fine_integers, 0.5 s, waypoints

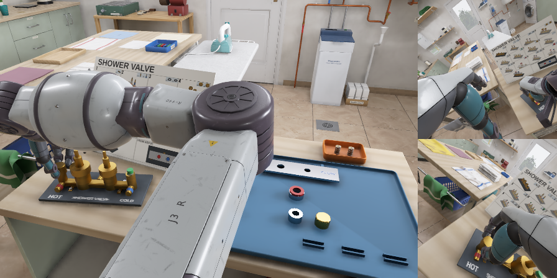R 725 191 71, -1 1 -100, 99 15 0, 21, tips 21 37 153, 34 79 154, 8 78 154. L 673 348 314, 0 0 -100, -100 0 0, 119, tips 21 14 152, 30 -130 154, 6 -130 154. Camera 165 -341 547, 84 19 -51, 22 -98 -1
72459,19103,7103,-20452,-23700,-47,2096,2114,3715,15259,3435,7856,15430,806,7845,15359,67343,34819,31425,22215,-22210,-14,11900,2148,1368,15189,2992,-12964,15358,582,-13015,15448

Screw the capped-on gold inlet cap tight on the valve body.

72453,19189,7302,-25596,-18260,-42,626,2491,6312,14347,3203,6507,14951,775,6772,14933,67355,34834,31448,22213,-22213,7,11900,2148,1368,15189,2992,-12964,15358,582,-13014,15448
